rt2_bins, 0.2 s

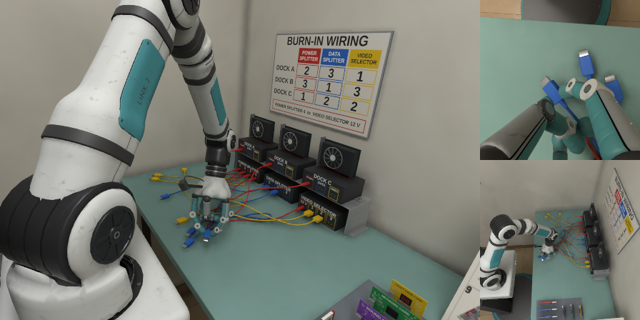R 367 212 846, -32 -28 -91, 67 61 -42, 39, tips 0 28 100, 10 -3 145, 16 22 108, -16 22 108, -18 -1 147. Base. Camera 51 -343 1305, 56 75 -36, 81 -58 6

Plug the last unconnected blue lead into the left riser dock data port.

0 128 123 142 127 128 137 193 128 128 128 128 128 128 128 128 128 128 128 128 128 128 128 128 128 128
